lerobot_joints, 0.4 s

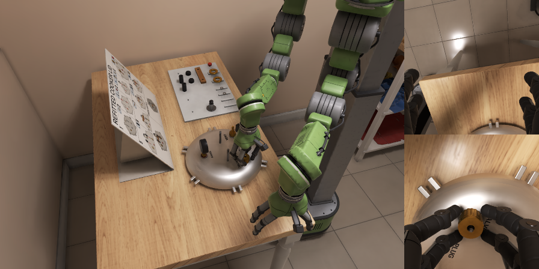R joints -56 24 19 63 131 132 157, 369 228 843, 0 0 -100, 86 51 0, 24, tips 18 -20 147, 18 19 147, -18 20 147, -18 -20 147. L joints 52 -7 79 39 124 143 -113, 356 552 938, 0 -1 -100, 100 -8 0, 126, tips 18 74 147, 18 -74 147, -18 -74 147, -18 74 147. Torso joints 719. Base. Camera 613 937 1730, -8 -69 -72, -99 15 -3
{"right_j1.pos": -55.9, "right_j2.pos": 23.6, "right_j3.pos": 18.6, "right_j4.pos": 62.9, "right_j5.pos": 131.4, "right_j6.pos": 132.3, "right_j7.pos": 156.7, "right_grip.pos": 19, "right_thumb_x.pos": 18.4, "right_thumb_y.pos": -20.3, "right_thumb_z.pos": 146.9, "right_index_x.pos": 18.4, "right_index_y.pos": 19.4, "right_index_z.pos": 146.6, "right_middle_x.pos": -18.4, "right_middle_y.pos": 19.6, "right_middle_z.pos": 146.6, "right_ring_x.pos": -18.4, "right_ring_y.pos": -19.7, "right_ring_z.pos": 146.7, "left_j1.pos": 52.2, "left_j2.pos": -7.5, "left_j3.pos": 79.1, "left_j4.pos": 38.5, "left_j5.pos": 124.0, "left_j6.pos": 142.9, "left_j7.pos": -113.1, "left_grip.pos": 100, "left_thumb_x.pos": 18.4, "left_thumb_y.pos": 74.0, "left_thumb_z.pos": 146.6, "left_index_x.pos": 18.4, "left_index_y.pos": -74.1, "left_index_z.pos": 146.5, "left_middle_x.pos": -18.4, "left_middle_y.pos": -74.1, "left_middle_z.pos": 146.5, "left_ring_x.pos": -18.4, "left_ring_y.pos": 74.1, "left_ring_z.pos": 146.5, "t1.pos": 719.3, "forward.pos": 0.0, "left.pos": 0.0, "turn_left.pos": 0.0}

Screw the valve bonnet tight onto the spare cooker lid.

{"right_j1.pos": -55.9, "right_j2.pos": 21.6, "right_j3.pos": 24.1, "right_j4.pos": 58.9, "right_j5.pos": 131.9, "right_j6.pos": 131.8, "right_j7.pos": 109.8, "right_grip.pos": 18, "right_thumb_x.pos": 18.4, "right_thumb_y.pos": -19.3, "right_thumb_z.pos": 146.9, "right_index_x.pos": 18.4, "right_index_y.pos": 19.2, "right_index_z.pos": 146.9, "right_middle_x.pos": -18.4, "right_middle_y.pos": 19.2, "right_middle_z.pos": 146.9, "right_ring_x.pos": -18.4, "right_ring_y.pos": -19.0, "right_ring_z.pos": 146.8, "left_j1.pos": 52.2, "left_j2.pos": -7.5, "left_j3.pos": 79.1, "left_j4.pos": 38.5, "left_j5.pos": 124.0, "left_j6.pos": 142.9, "left_j7.pos": -113.1, "left_grip.pos": 100, "left_thumb_x.pos": 18.4, "left_thumb_y.pos": 74.0, "left_thumb_z.pos": 146.6, "left_index_x.pos": 18.4, "left_index_y.pos": -74.1, "left_index_z.pos": 146.5, "left_middle_x.pos": -18.4, "left_middle_y.pos": -74.1, "left_middle_z.pos": 146.5, "left_ring_x.pos": -18.4, "left_ring_y.pos": 74.1, "left_ring_z.pos": 146.5, "t1.pos": 719.3, "forward.pos": 0.0, "left.pos": -0.1, "turn_left.pos": 0.0}
